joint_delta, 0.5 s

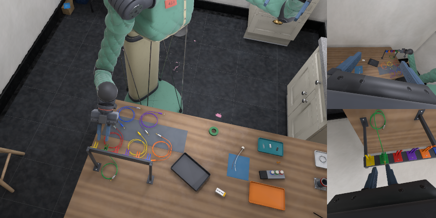R joints -16 11 46 142 8 -90 16, 395 -658 276, 48 -58 -66, 75 67 -4, 24. L joints 63 33 -23 125 -85 78 5, 617 56 735, 19 -89 -41, -97 -23 4, 110. Torso joints 847. Camera 892 -812 1358, -34 37 -87, 67 74 4

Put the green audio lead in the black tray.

R502497505505547450499500
